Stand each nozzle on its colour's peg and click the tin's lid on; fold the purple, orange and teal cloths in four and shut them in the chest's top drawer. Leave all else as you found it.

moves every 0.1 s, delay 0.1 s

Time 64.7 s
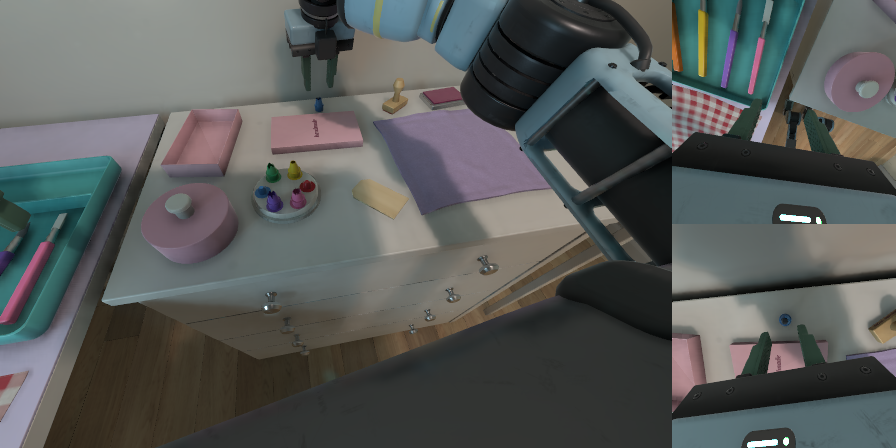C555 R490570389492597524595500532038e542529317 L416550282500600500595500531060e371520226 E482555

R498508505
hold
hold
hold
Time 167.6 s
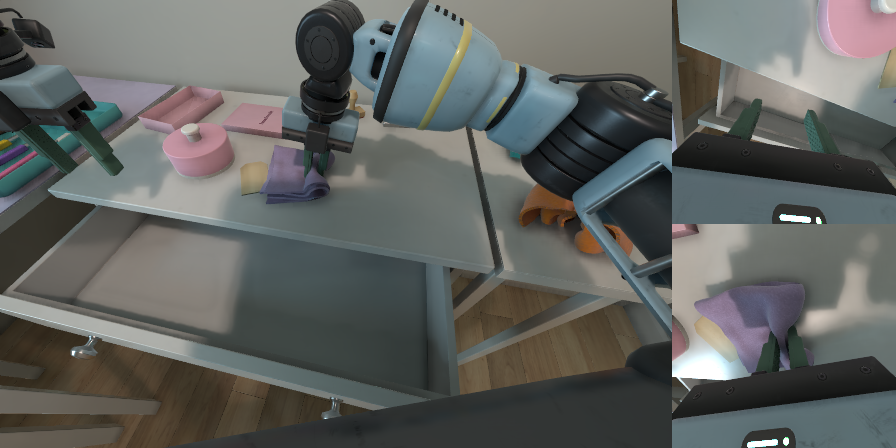C552 R490579342484599502598516490013e569538309 L411561322500600499600500494061e377528258 E492552

R513476498499499499500
R510471499
R506471498
R504470498
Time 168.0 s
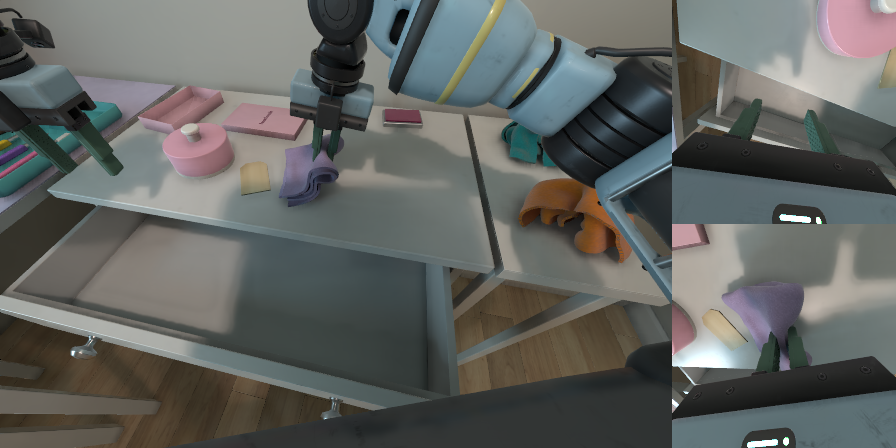C552 R495568341484599501598516491013e571533309 L411561322500600499600500494061e377528258 E492552

R503471498
R501473495
R498477492e497484498
R494483487500501499500
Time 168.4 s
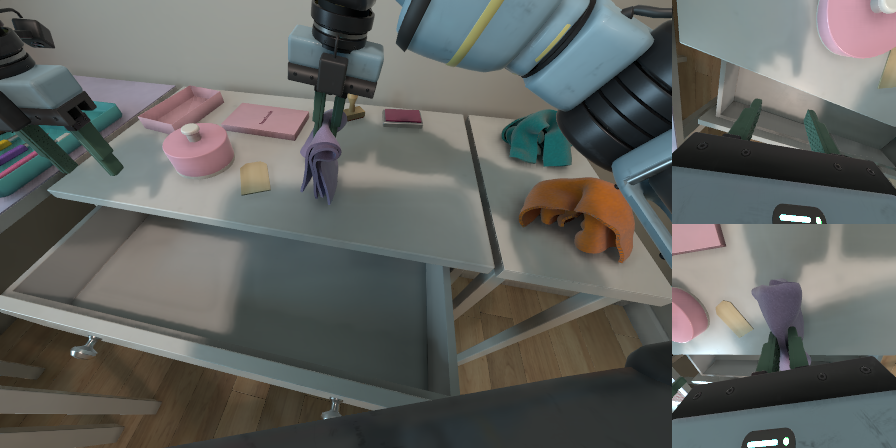C552 R495556339484599501598516491013e571527308 L411561322500600499600500494061e377528258 E492552

R491488483
R487494479500501499500
R485498476499502498500
R484500475
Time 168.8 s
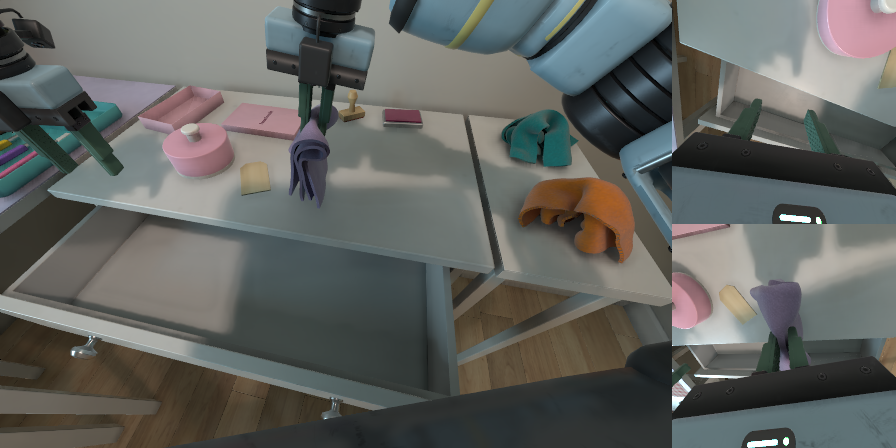C552 R490553330486599501598514489013e567524307 L411561322500600499600500494061e377528258 E492552

R484500475500501499500
R484499475500502499500
R483499474
R483500474499502499500
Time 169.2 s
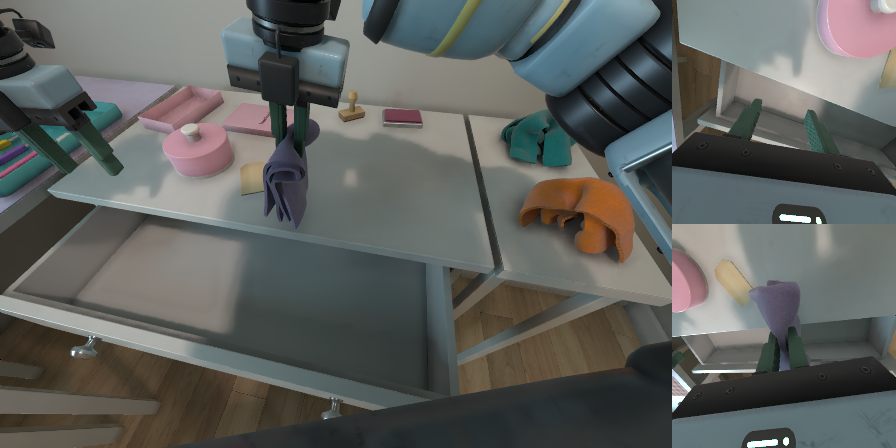C552 R483553319488599502598512487013e562523307 L411561322500600499600500494061e377528258 E492552

R484500475499502499500
R484500474499502498500e486493497
R484499474
R484499474500502499500
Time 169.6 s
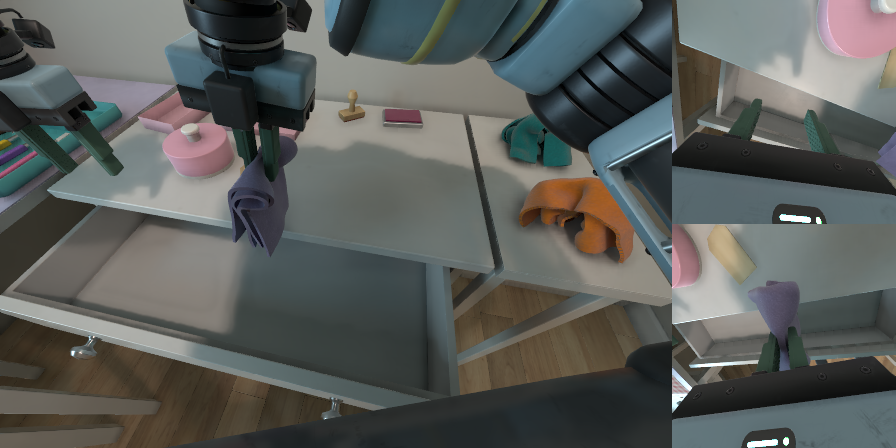C552 R476553308490599501598510484013e556521306 L411561322500600499600500494061e377528258 E492552

R484499475500502499500
R484500476
R483501476499502499500
R483504480
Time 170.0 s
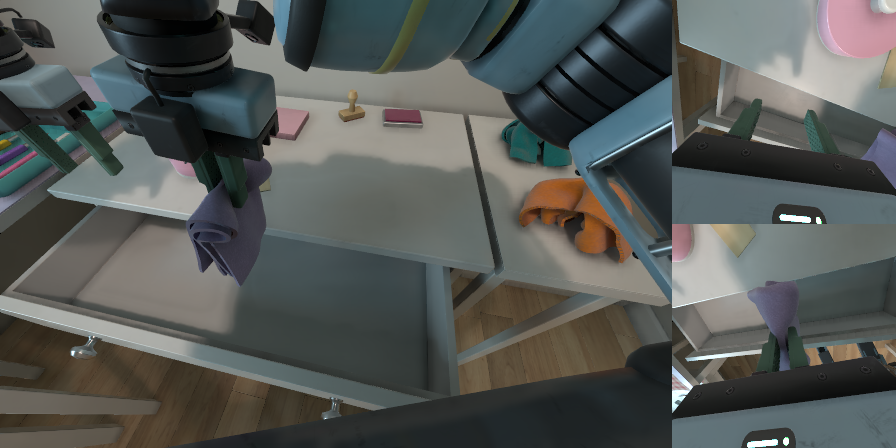C552 R469553297491600501598509482013e548519304 L411561322500600499600500494061e377528258 E492552

R482508484500501499500
R481513491500501499500
R481516497
R481520502
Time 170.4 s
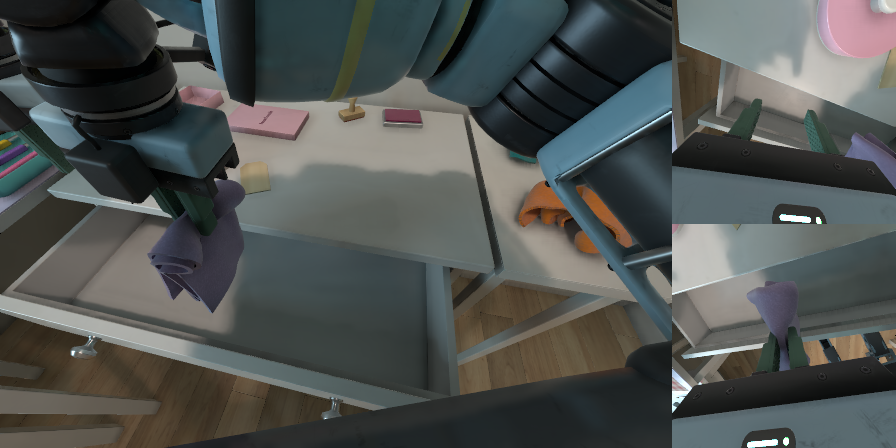C552 R461558293492600501598508481013e540521303 L411561322500600499600500494061e377528258 E492552

R481522504
R482520504
R484517504e487505496
R488513502
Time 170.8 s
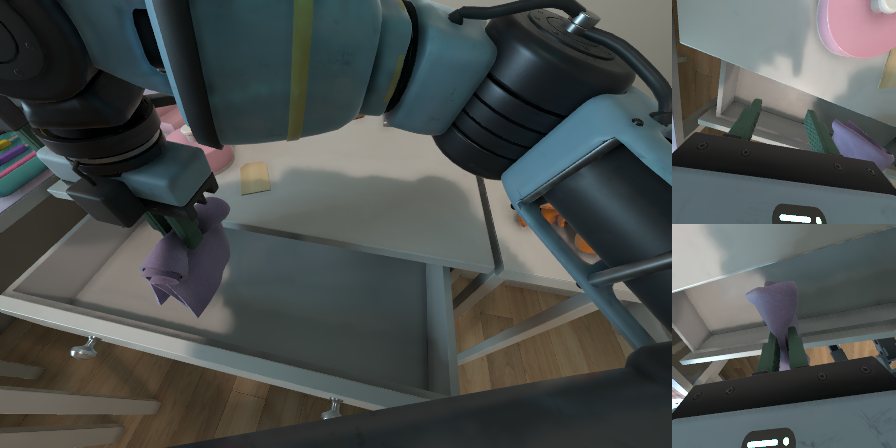C552 R453567294492600501598508481013e534525301 L411561322500600499600500494061e377528258 E492552

R492509501
hold
R499501501
hold
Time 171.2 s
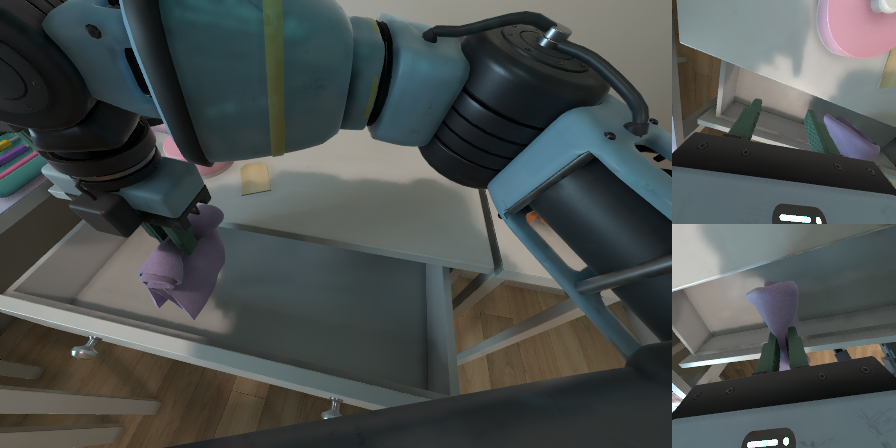C552 R451569294492600501598509481013e532526301 L411561322500600499600500494061e377528258 E492552

hold
hold
hold
hold
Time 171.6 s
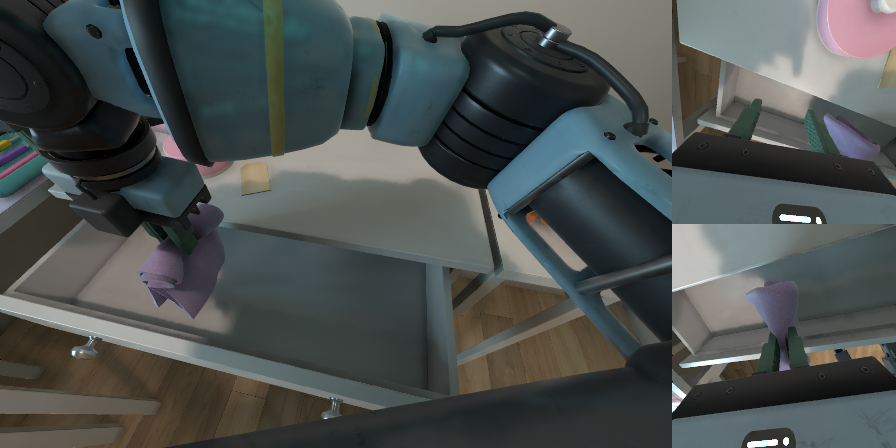C552 R451569295492600501598509481013e532526301 L411561322500600499600500494061e377528258 E492552

hold
hold
hold
hold
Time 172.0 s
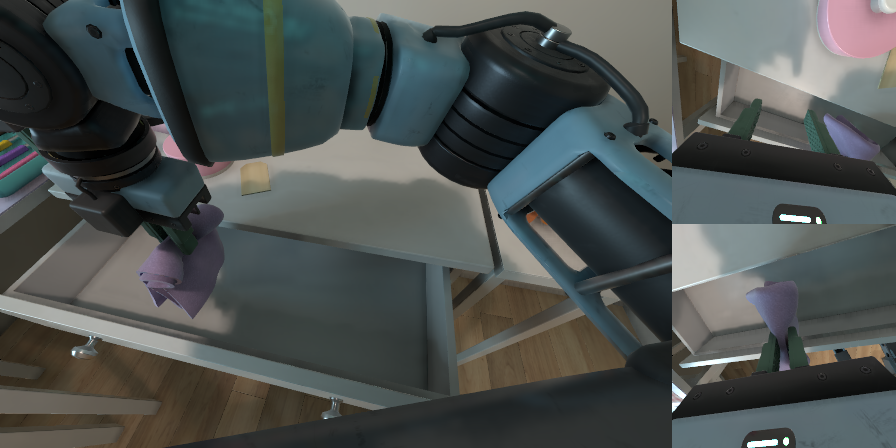C552 R451569294492600501598509481013e532526301 L411561322500600499600500494061e377528258 E492552

hold
hold
hold
hold
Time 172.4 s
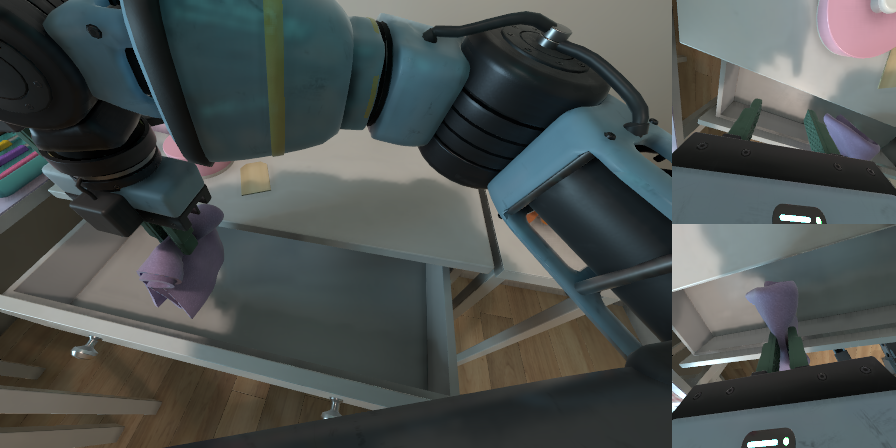C552 R451569294492600501598509481013e532526301 L411561322500600499600500494061e377528258 E492552

hold
hold
hold
hold
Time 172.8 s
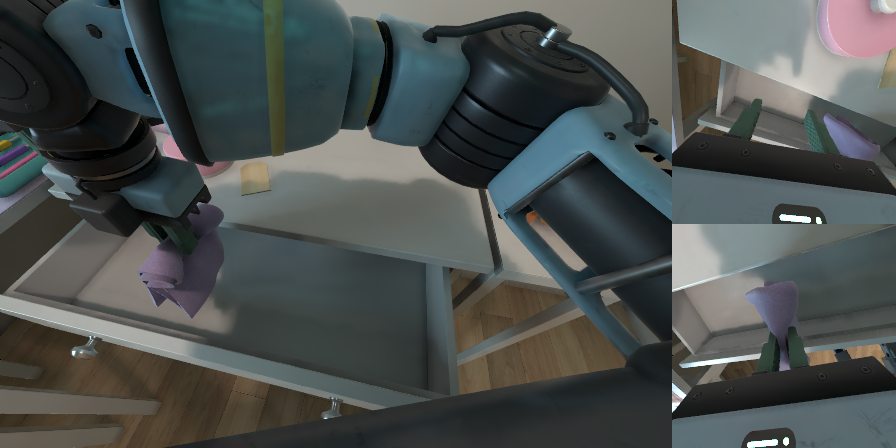C552 R451569295492600501598509481013e532526301 L411561322500600499600500494061e377528258 E492552

hold
hold
hold
hold
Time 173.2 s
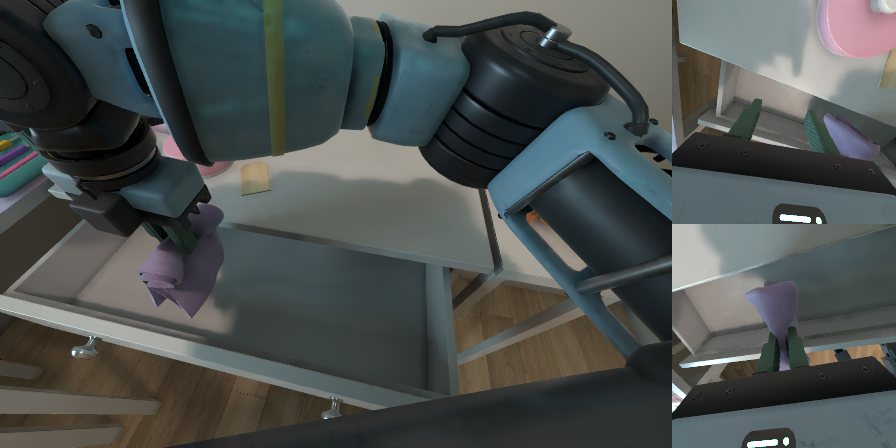C552 R451569295492600501598509481013e532526301 L411561322500600499600500494061e377528258 E492552

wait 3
R500505500
R499511501
R499516502
R499519502
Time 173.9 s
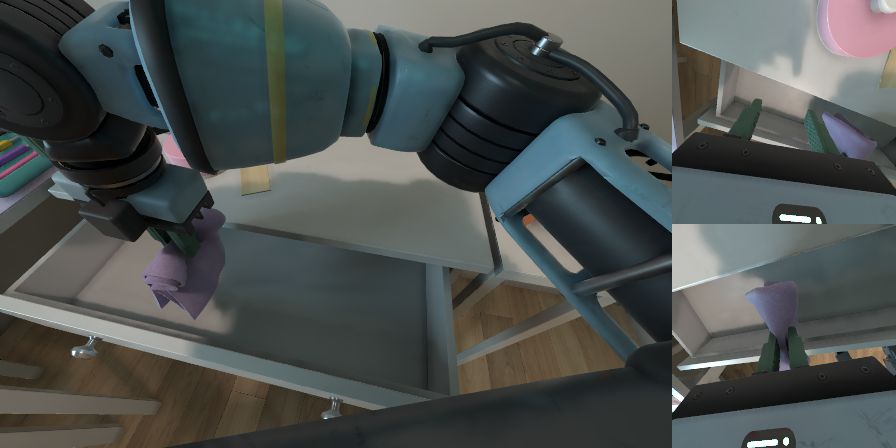C552 R451573295492600501598508481013e532529301 L411561322500600499600500494061e377528258 E492552

R499521502
R498522502
R498522502500501499500
R498521502
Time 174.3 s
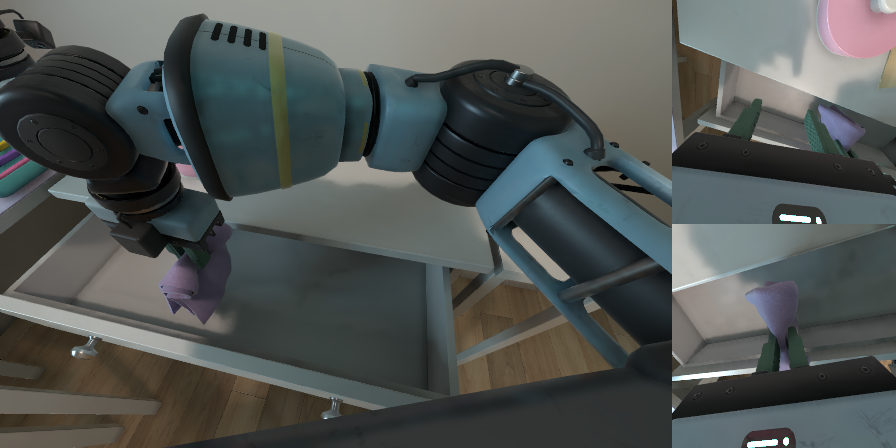C552 R450583296492600501598508480013e532534301 L411561322500600499600500494061e377528258 E492552

R499521502e499508500
R500521502e502508501
R502520502500501501500
R504520500
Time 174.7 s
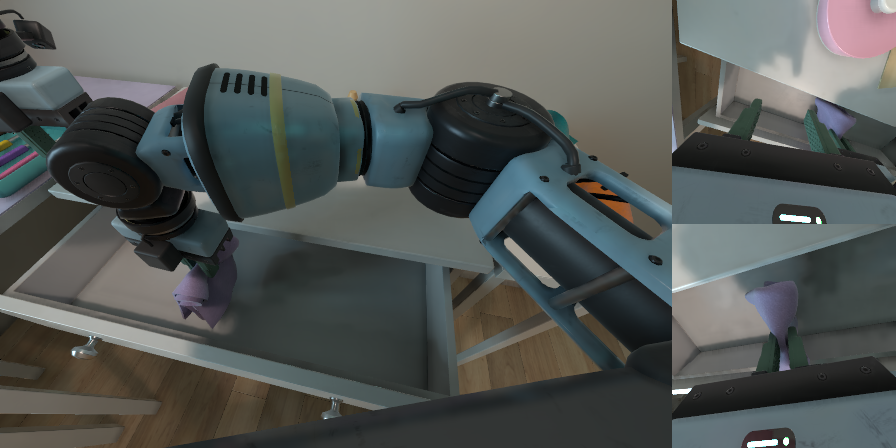C552 R450591296492600502598509480013e532538302 L411561322500600499600500494061e377528258 E492552

R507518499501500502500
R510517498501500503500
R512516498500501503500
R514515498500501503500
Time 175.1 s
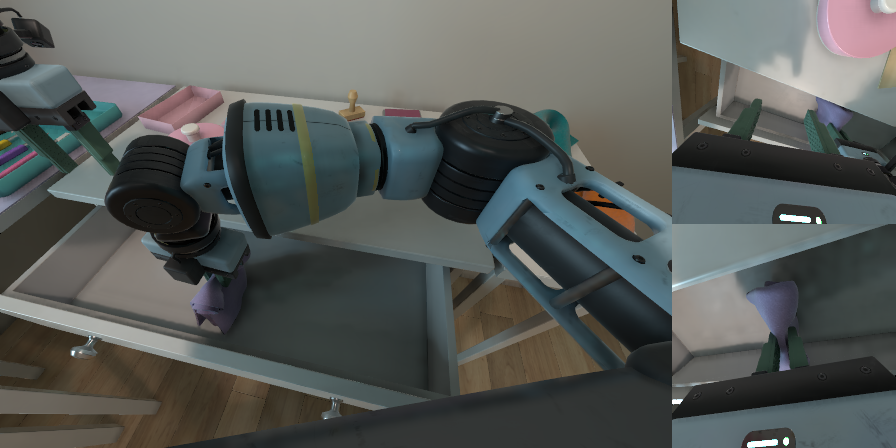C552 R454599296488599502597512480013e538543304 L411561322500600499600500494061e377528258 E492552

R515513497501500504500
R516512496501500505500
R516512496501501505500e525504506
R516512497501501505500e525504505
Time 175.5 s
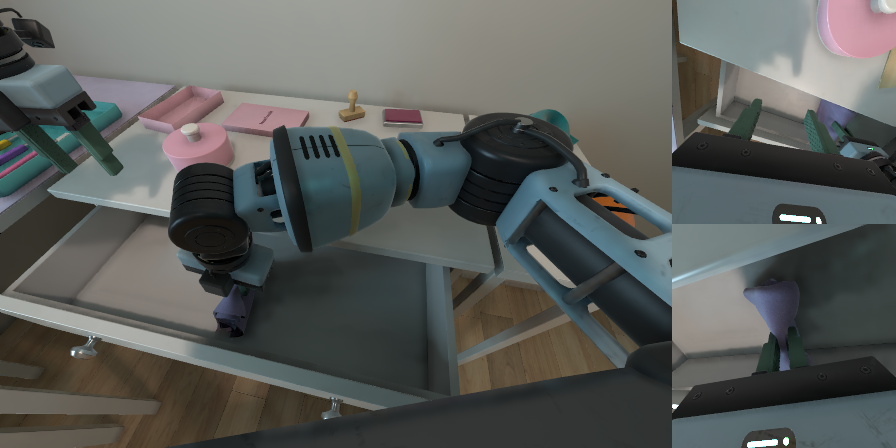C552 R460604295482598504596518480013e545546306 L411561322500600499600500494061e377528258 E492552

R517510497501500505500
R517510496501500505500
R518510496
R518508496
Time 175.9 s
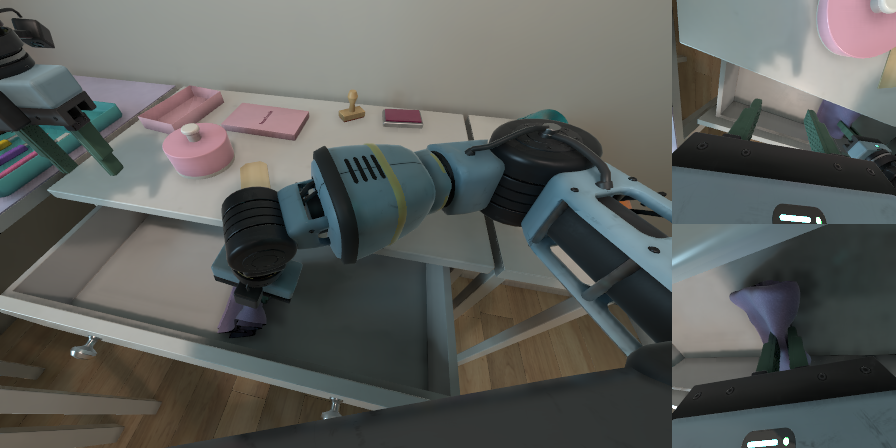C552 R469609293475597505595525480013e557549308 L411561322500600499600500494061e377528258 E492552

R517507496
R515506497
R512505498
R508503499
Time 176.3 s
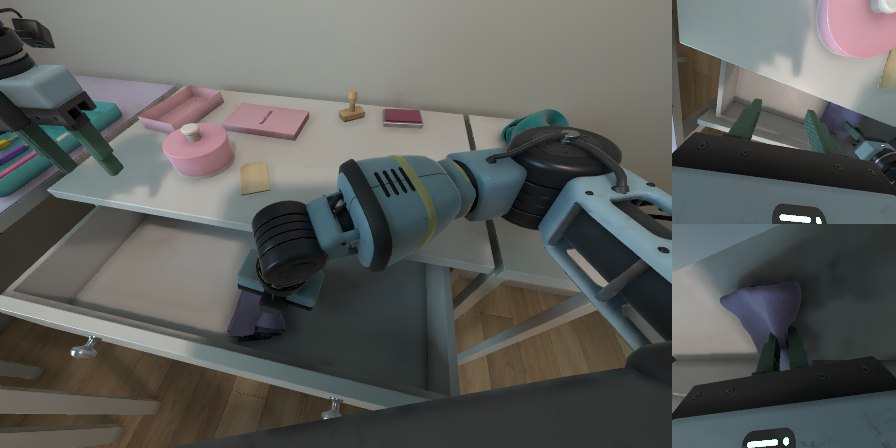C552 R475612292475597505595525481013e563551308 L411561322500600499600500494061e377528258 E492552

R504502499
R501501499500500501500
hold
hold
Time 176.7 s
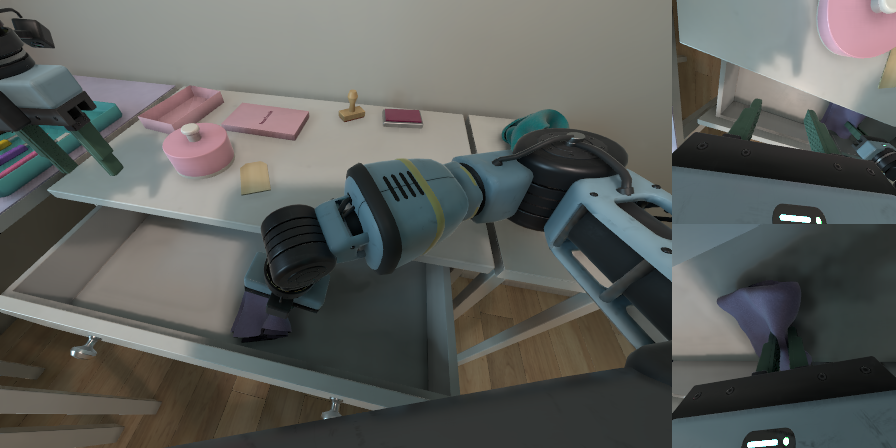C552 R476612291475597505595526481013e565551308 L411561322500600499600500494061e377528258 E492552

hold
R500501500
R501503500
R502504500
R502504500
R502503500
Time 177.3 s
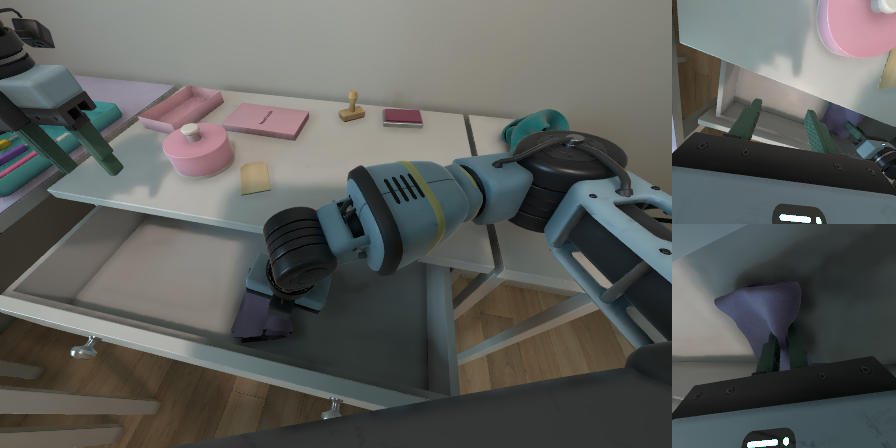C552 R477614291475597505595525481013e565552308 L411561322500600499600500494061e377528258 E492552

R502503500
R501503500
R501503500
hold
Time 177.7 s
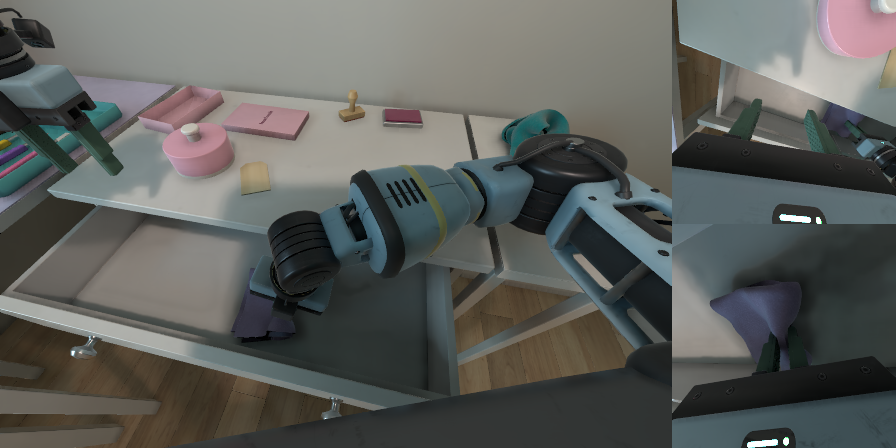C552 R477615291475597505595526481013e566553308 L411561322500600499600500494061e377528258 E492552

hold
hold
R503499499500500500512
R506498499500500500525
R507497499
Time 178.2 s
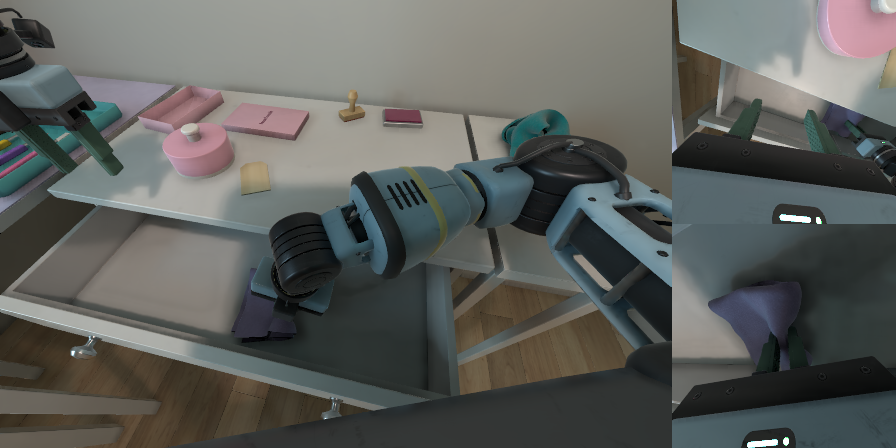C552 R478615291475597505595525481027e567553308 L411561322500600499600500494061e377528258 E492552

R506498498500500501516e506495500
R506498498e506495500
R507496499
R507489499
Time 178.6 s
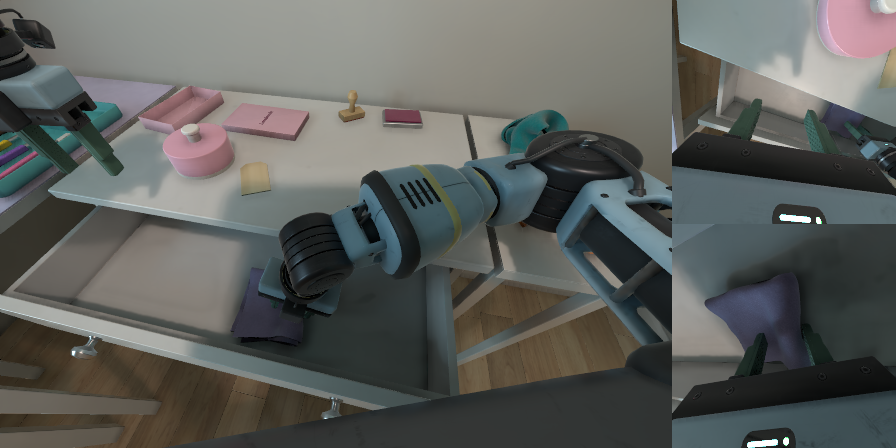C552 R481614290474597505595526481050e570552308 L411561322500600499600500494061e377528258 E492552

R507481498
R509471498
R511463498500500499500
R511460498500500497500e505472501
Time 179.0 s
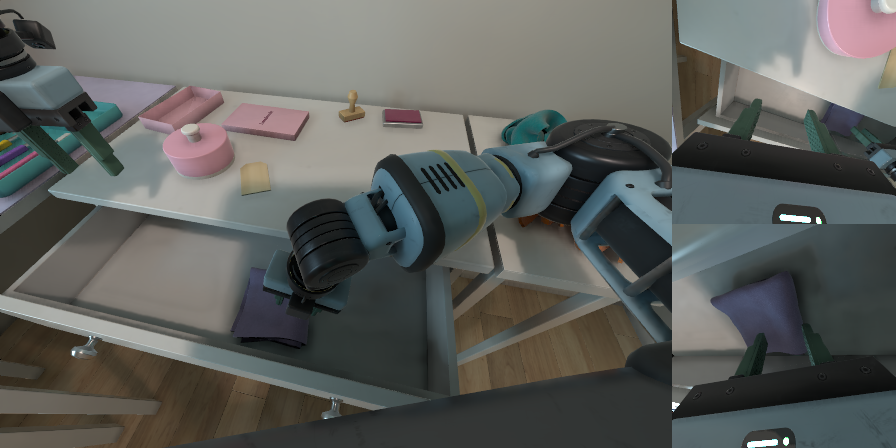C552 R485604290474597505595526481050e574545309 L411561322500600499600500494061e377528258 E492552

R510459499499500494500e501469501
R510459500498500493500e497470499
R509459500498500493500
R510460501499500493500
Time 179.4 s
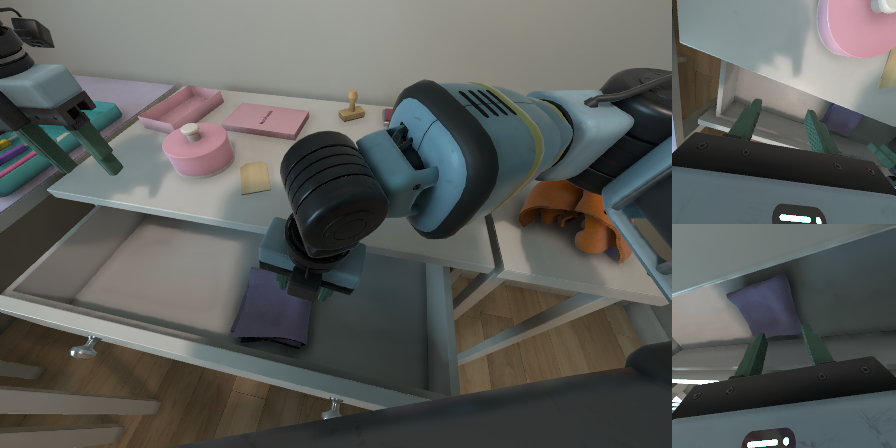C552 R489586290482598504596518480050e574532308 L411561322500600499600500494061e377528258 E492552

R512461502499500493500
R517466505499500494500
R523471509499500495500
R530476513499500496500
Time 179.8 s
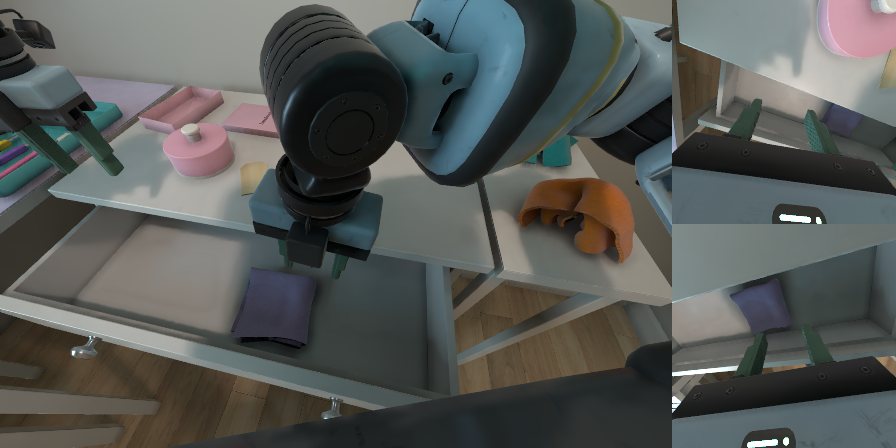C552 R496571291491600502598509480050e577524307 L411561322500600499600500494061e377528258 E492552

R534480515499500497500e530490492
R536482516499500497500
R535483516500500497500
R532485514500500497500
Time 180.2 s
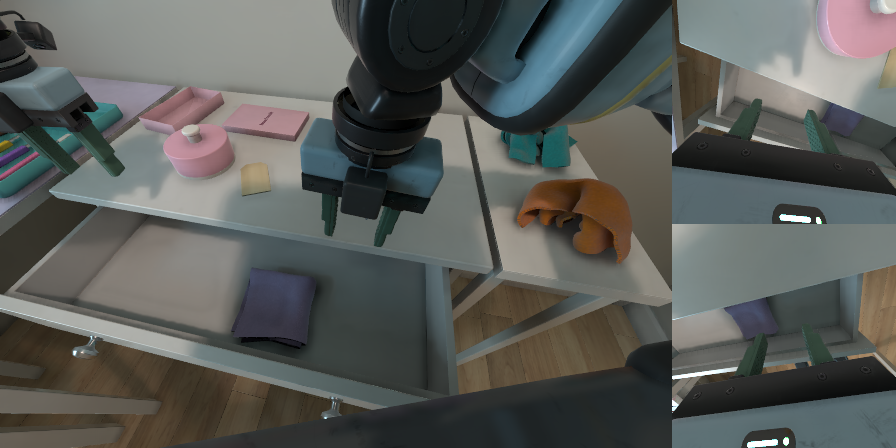C552 R510562298496600501598504480050e590521303 L411561323500600499600500494061e376529258 E492552

R527486512499500497500
R521489509
R514493507500500498500
R507497503
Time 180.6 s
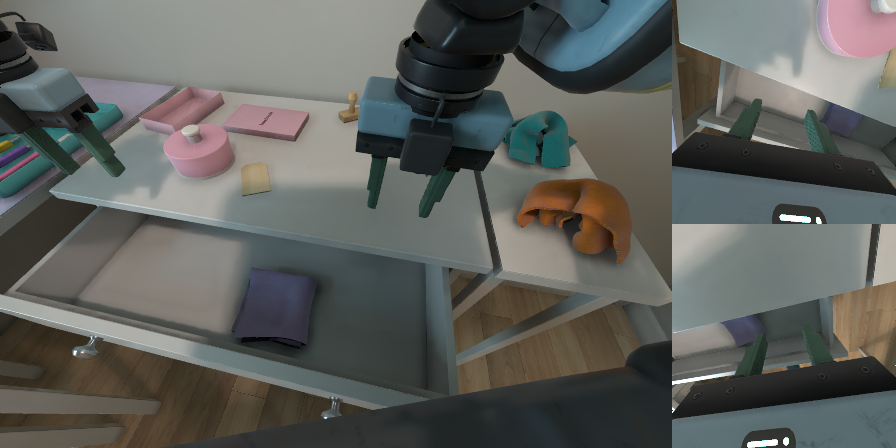C552 R521557303499600500598501480050e597520301 L411561323500600499600500494061e377528258 E492552

R502499501
hold
hold
B500498497
B499493489
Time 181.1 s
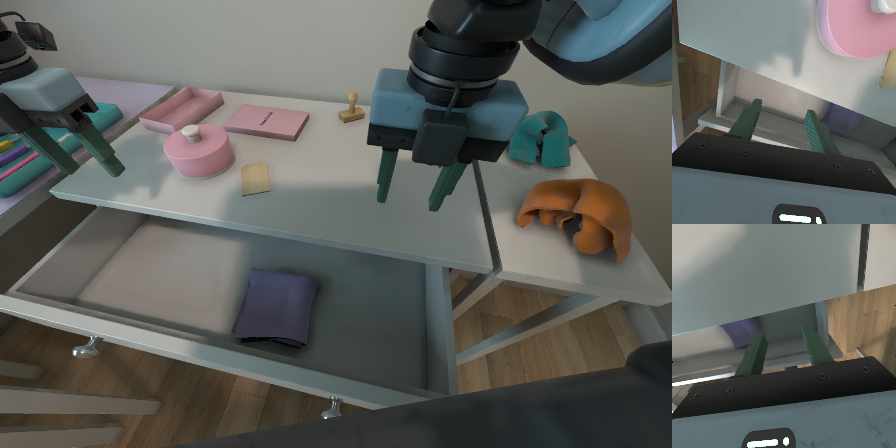C552 R522556303500600500598500480050e597520300 L411561323500600499600500494061e377528259 E492552

B499486478
B498479467
L502499501 B498473459
B497469452
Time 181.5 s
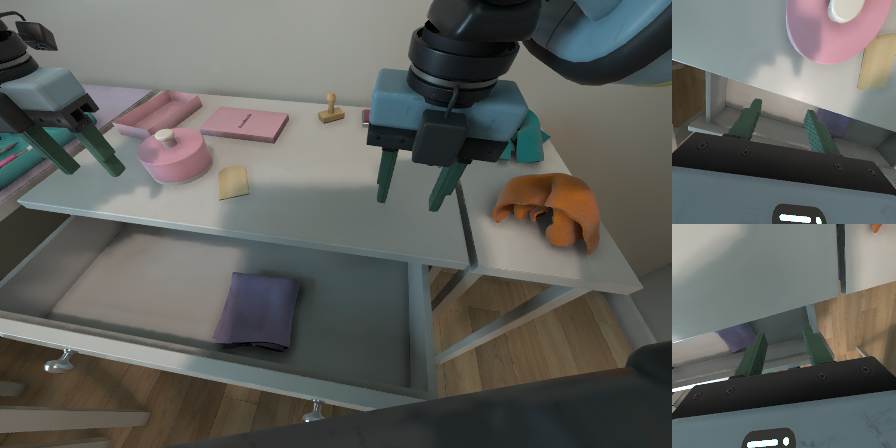C552 R522556303500600500598500480050e601520299 L411561323500600499600500494061e380528261 E492552

B496468449
B496467448
B497469450
B497472455
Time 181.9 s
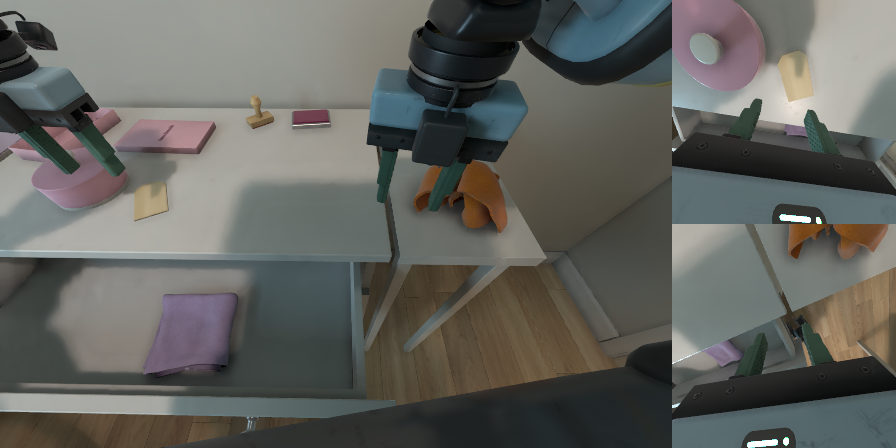C552 R522556303500600500598500480050e600520299 L411561323500600499600500494061e379528261 E492552

B497476462
B498482472
B499490483
hold
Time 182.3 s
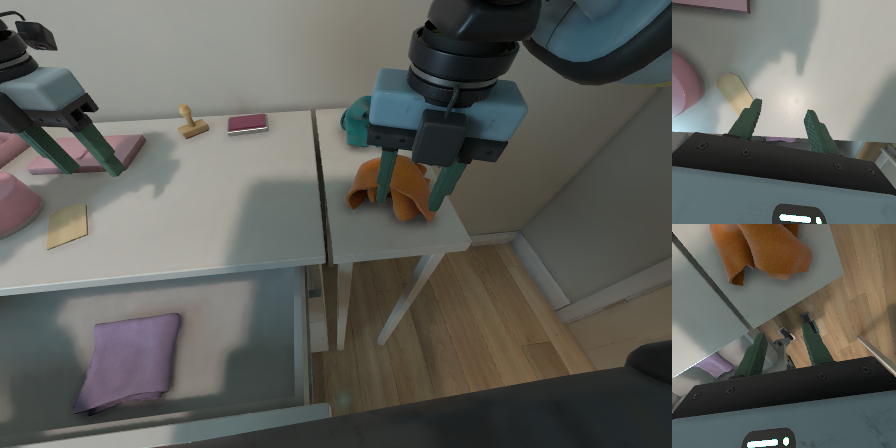C552 R522556303499600500598501480050e597520300 L411561323499600499600501494061e377528259 E492552

hold
hold
hold
L501500500
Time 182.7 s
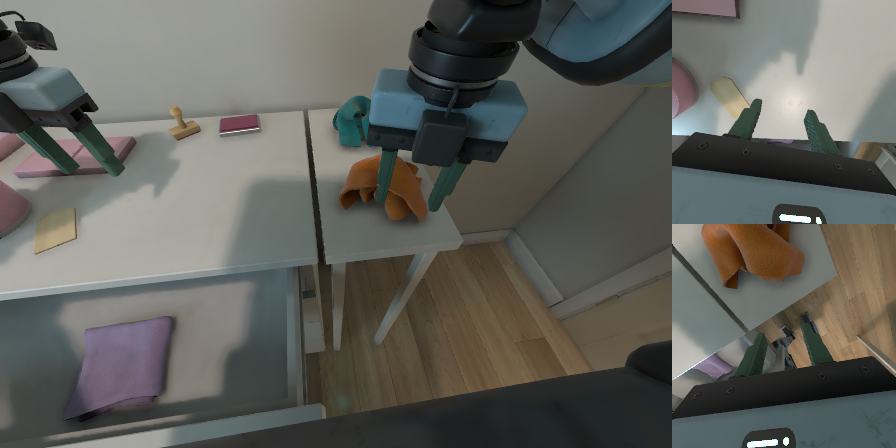C552 R522556303500600500598500480050e597520301 L411561323500600499600500494061e377528259 E492552

hold
hold
E503496
E514482
E528464
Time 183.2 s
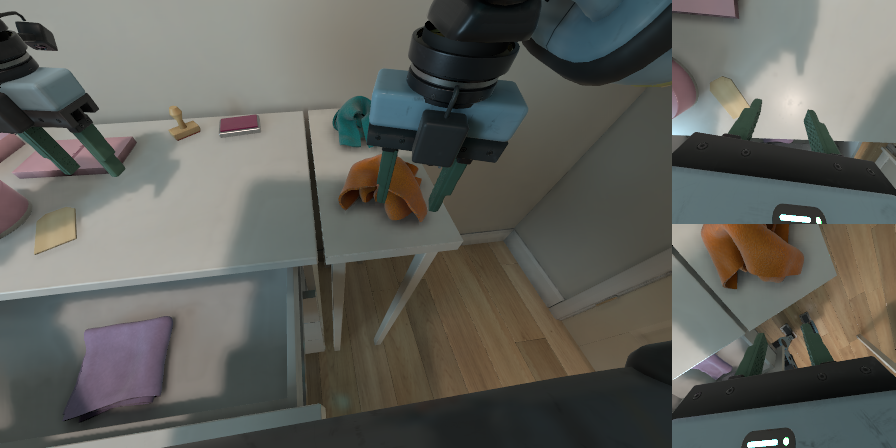C551 R522556303500600500598500479050e597520300 L412562323500600499600500493061e377529259 E492552

E534457
E526467
hold
hold
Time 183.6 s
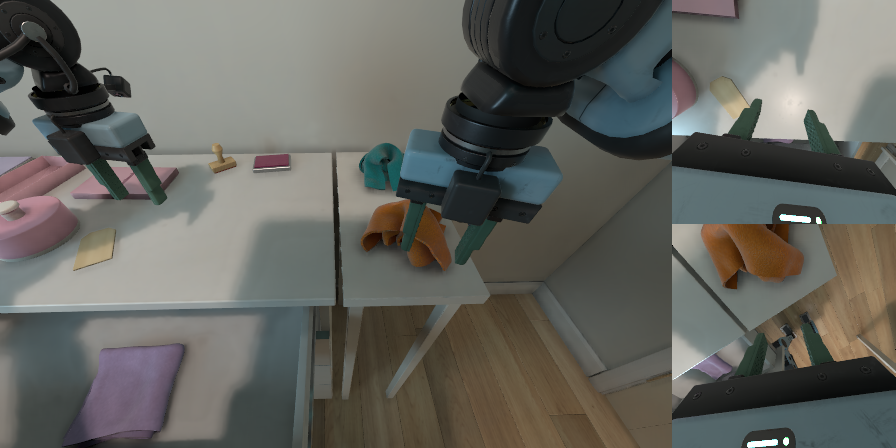C543 R530559298500600500595500468050e605523286 L423564332499600499598500481061e381531272 E499543

hold
hold
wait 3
R500501500 L500501500
Re501497499 Le499496500
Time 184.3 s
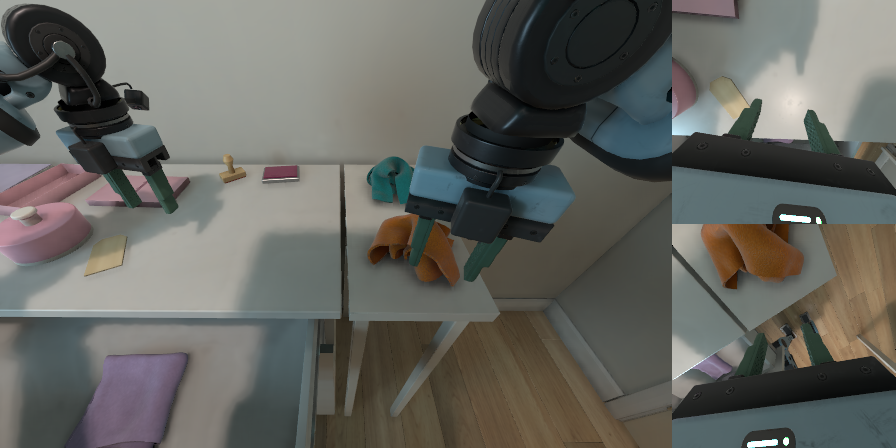C542 R531559298500600500594500467050e605523285 L424565332499600499598500480061e381532273 E500542

Re501495499 L500501500e499494498
Re502493498 Le500492497
Re502492498 Le499491498
R500502500e502492498 Le499490497
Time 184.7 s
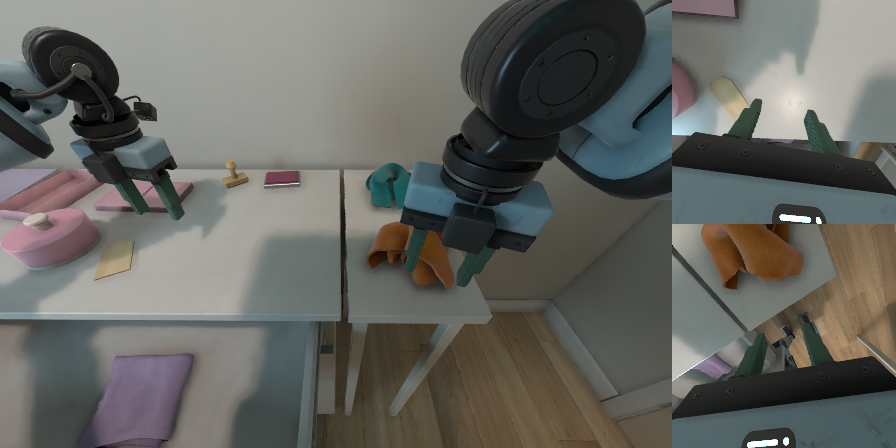C542 R531566300500600500594500467050e606527286 L424571334499600499598500480061e381534274 E500542

Re501491498 Le499489497
Re501490498 Le500488497
R500500500e501490498 Le500489498
Re501490498 Le500489498
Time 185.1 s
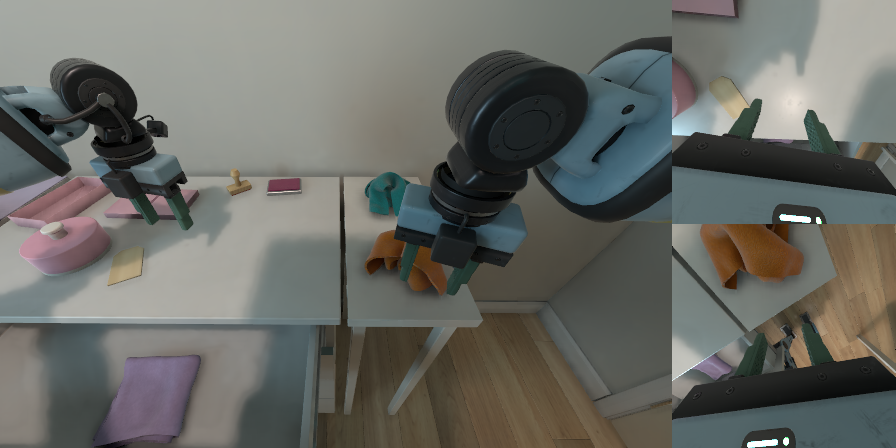C542 R531574302500600500594500467050e607531287 L424579336499600499598500480061e381538275 E500542

Re501492498 Le500491498
R500500500 L500500500
Re500495499 L500498500e500494499
R500499500 Le499496498
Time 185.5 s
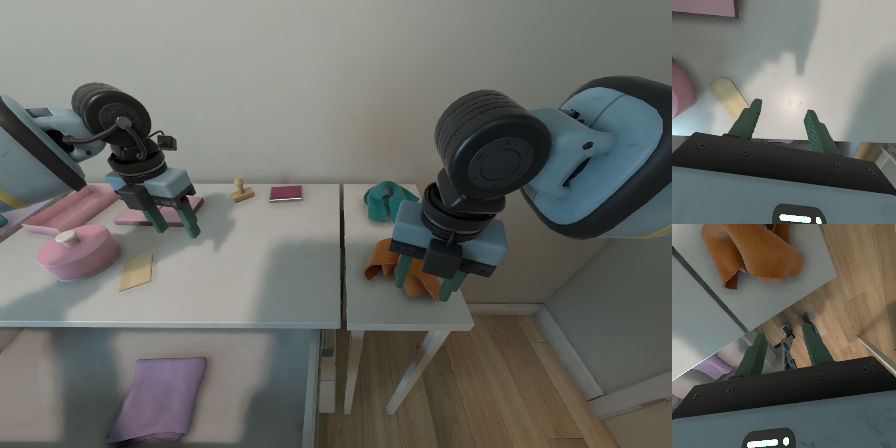C542 R531580303500600500594500467050e607533288 L424585337499600499598500480061e381540276 E500542

hold
hold
R500500500
hold
R500499500500500500486 L500499500500500500476
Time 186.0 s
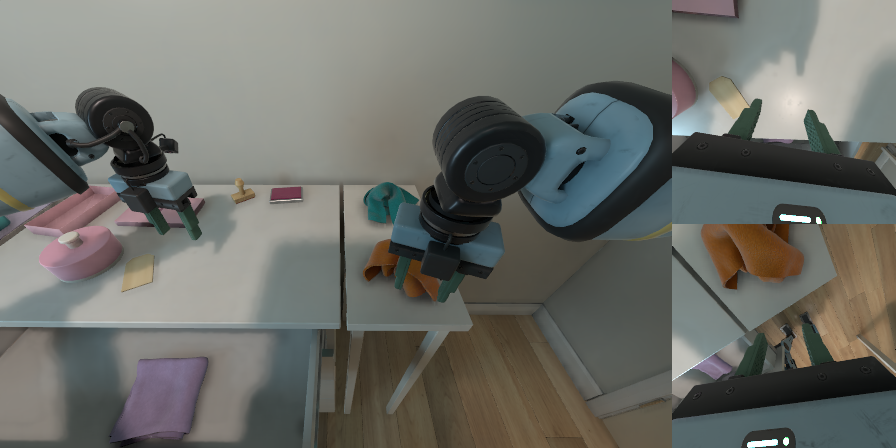C542 R531580303500600500594500467050e607534288 L424585338500600499598500480061e381540276 E500542

R501500501501500499500 L505500499502501499500
R504502502504499498500 L514500497504503498500
R507504503507499497500 L524500494507505497500
R509504504509499496500 L532500492509506495500
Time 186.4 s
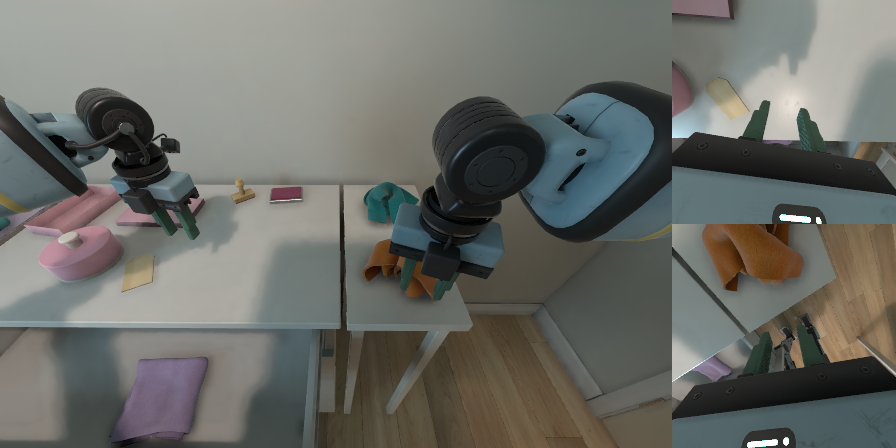C542 R532581304502600504595500468036e608533287 L428585337501600503597499478037e380541276 E500542

R510505505510499495500 L536500491510506495500
R510505505510499495500 L538500491510507494500
R511505505510498495500 L539500491511507494500
R511505505510498495500 L538500491511507494500e502502502
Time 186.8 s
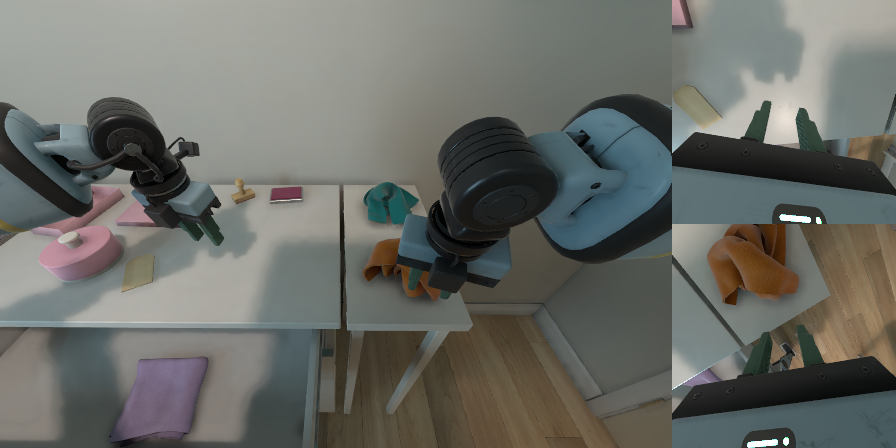C542 R537583306508598519595498469036e609533286 L444585333510598517595496468037e380543275 E500542

R510505505510498496500 L538500491511507494500e503501503
R510504505510499496500 L537500491510507494500
R510504505510499495500 L538499490510507494500
R510505505510499495500 L538499490511507494500
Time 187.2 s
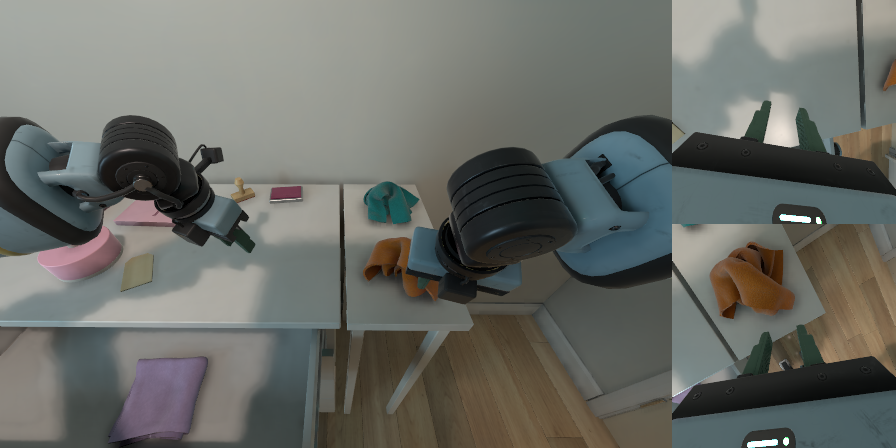C542 R541584308514593534596496471036e611533285 L460585329520593531590494457037e382543277 E500542

R510505504510498495500 L538499490511507495500
R510504504510498495500 L538499490510507495500
R510504505510499495500e501499499 L538500490510507494500
R510505505510499495500e502499499 L537499490511507494500
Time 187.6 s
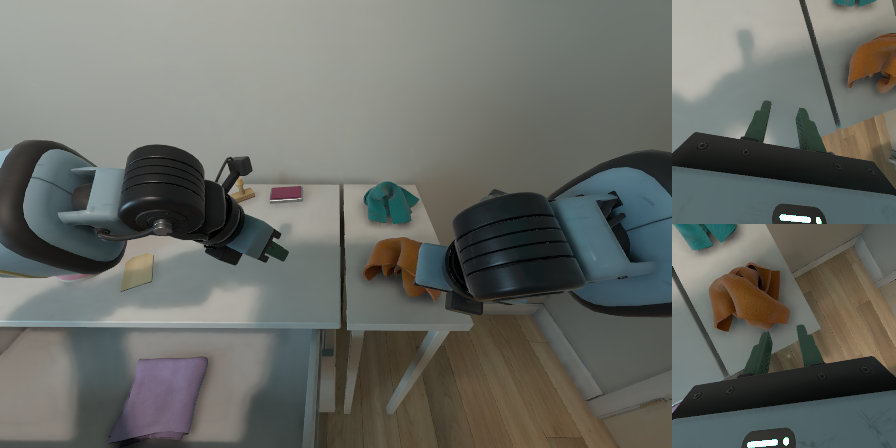C542 R545586310519586548596493473036e612533285 L477585325531585542585495447037e387547282 E500542

R507506504510498495500 L537499490511507494500
R505508503510498494500 L538499490511507494500
R502510502509497494500 L537500491510507495500
R499512502508497494500e487503509 L536501491510507495500e519510511
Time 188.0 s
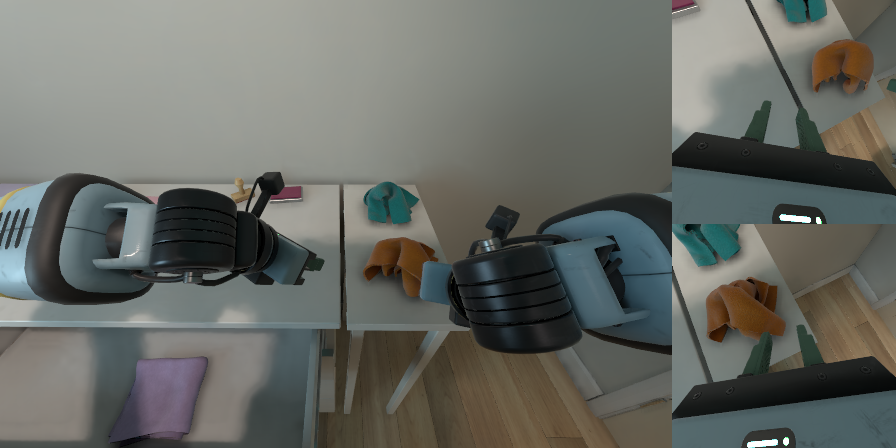C542 R548589312525576560596490474036e610535286 L493585320543574552579498438037e394551287 E500542

R497513501508497493500e481496511 L533506496508505495500e521512510
R497513501509497493500e479497512 L529515503e522514510
R498513501508498494500 L524520509501501499500
R499511501507498494500 L520521510
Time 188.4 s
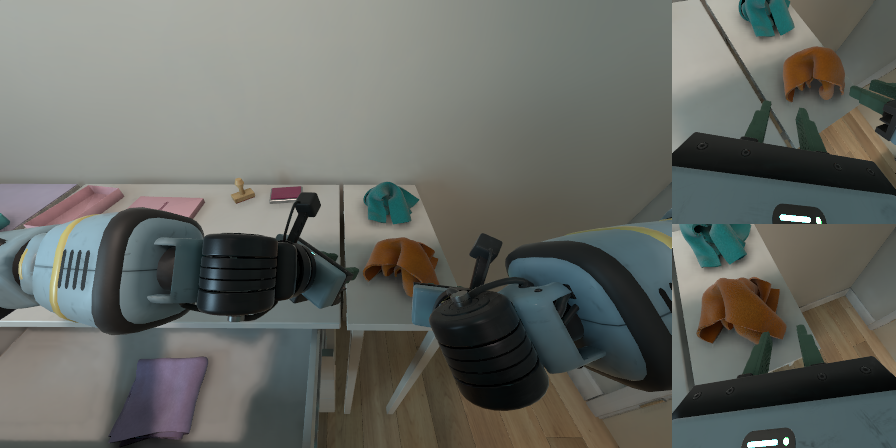C542 R547595312528565571596483477036e603536291 L507589320549567555575500433037e404557291 E500542

R499509501505498495500 L514518509
R498506501504499497500 L510513506
R498504500502499498500 L506507504
hold
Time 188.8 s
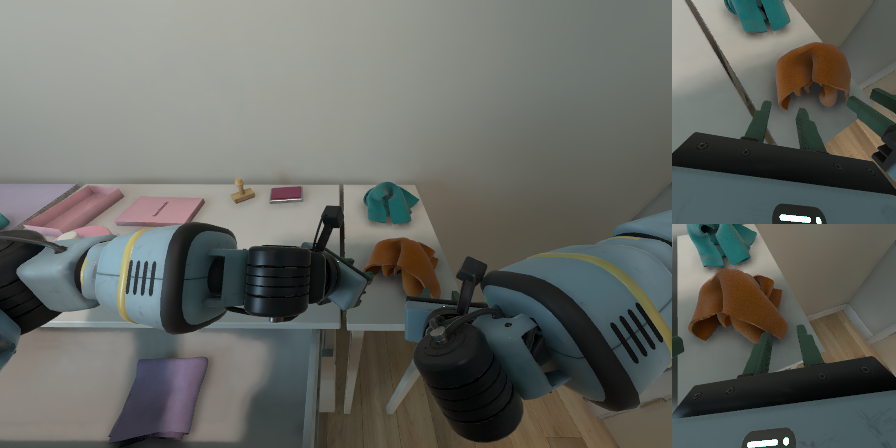C542 R547599313530557576595479478036e598538293 L512596324550567555574500433037e409560292 E500542

R500500500500500500500
hold
R500500500500500500496 L500500500500500500497
R500500500499499499500 L501501500
R499500500499498496500 L502503501
